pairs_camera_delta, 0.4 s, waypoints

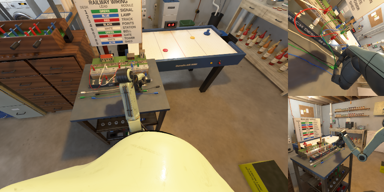R -21 -51 780, 31 62 72, 17 -78 60, 0, tips 22 43 128, 24 69 131, 8 54 76, -13 52 67. Base. Camera 668, 0 -58 -81

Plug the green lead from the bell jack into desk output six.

position x=-67 y=-72 z=-2 rotation rx=+1.7 ry=-26.5 rz=-2.6 thumb thumb_x=+3 thumb_y=+19 thumb_z=-11 index index_x=+4 index_y=-19 index_z=-12 middle middle_x=+0 middle_y=-1 middle_z=+1 ring ring_x=+0 ring_y=+0 ring_z=+0 | base forward=+0 left=+0 turn_left=+0.0
